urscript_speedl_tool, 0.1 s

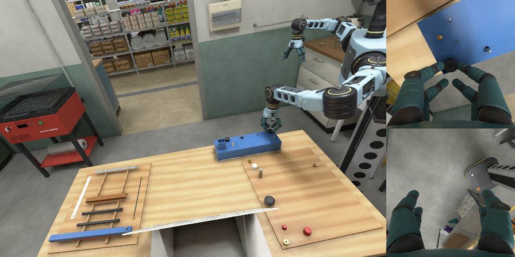R 635 531 1388, 0 100 0, 58 0 -81, 112, tips 19 -66 131, 19 66 131, -19 66 131, -19 -66 131. L 324 688 848, 0 100 0, -96 0 27, 19, tips 19 18 131, 19 -18 131, -19 -11 129, -19 11 129. Base. Camera 770, -9 60 80, 99 14 0

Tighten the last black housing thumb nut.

speedl(in_tool([0.000, 0.000, 0.000, 0.00, 0.00, 0.00]), a=5) # right
rq_move(0) # right
set_thumb([0.000, 0.000, 0.000]) # right
set_index([0.000, 0.000, 0.000]) # right
set_middle([0.000, 0.000, 0.000]) # right
set_ring([0.000, 0.000, 0.000]) # right
speedl(in_tool([0.003, -0.037, -0.001, 0.04, 0.01, 2.17]), a=5) # left
rq_move(244) # left
set_thumb([0.000, 0.013, 0.006]) # left
set_index([0.000, 0.000, 0.000]) # left
set_middle([0.000, 0.000, 0.000]) # left
set_ring([0.000, 0.009, 0.000]) # left
set_base([0.000, 0.000, 0.00])
